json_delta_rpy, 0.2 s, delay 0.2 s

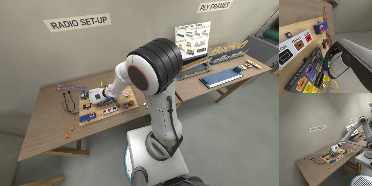R 515 362 48, 66 14 -74, -21 98 0, 0, tips 24 53 153, 27 82 155, 9 62 101, -14 58 89, -30 56 81. Base. Camera 12 140 714, 57 -15 -81, -25 -97 0

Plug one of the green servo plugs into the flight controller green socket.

{"arm": {"position": {"x": 0.1, "y": -0.3, "z": 0.1}, "middle": {"middle_x": 0.0, "middle_y": 0.2, "middle_z": -3.4}, "ring": {"ring_x": 0.1, "ring_y": 0.2, "ring_z": -3.0}, "little": {"little_x": 0.4, "little_y": 0.8, "little_z": -2.3}}}
